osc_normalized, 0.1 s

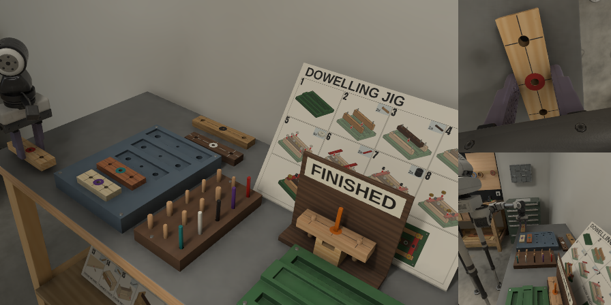R 540 153 7, 0 0 -100, -100 10 0, 37. Base. Camera 43 -670 571, 73 43 -54, 53 -84 5

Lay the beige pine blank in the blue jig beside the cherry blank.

[0.030, -0.071, 0.086, 0.001, 0.006, 0.000, 0.51, 0.000, 0.000, 0.000]
